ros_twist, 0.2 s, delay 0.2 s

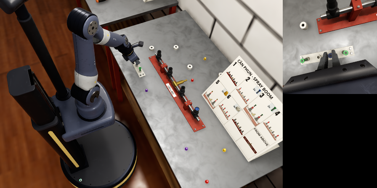R 405 172 51, 43 4 -90, 8 -100 0, 15. Base. Camera 57 -695 1130, 22 50 -84, 92 -40 0

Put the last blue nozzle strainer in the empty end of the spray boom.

twist: {linear: {x: 0.020, y: -0.004, z: 0.142}, angular: {x: -0.01, y: 0.00, z: -0.09}}
gripper: {position: 0.010}
cmd_vel: {linear: {x: 0.000, y: 0.000}, angular: {z: 0.00}}
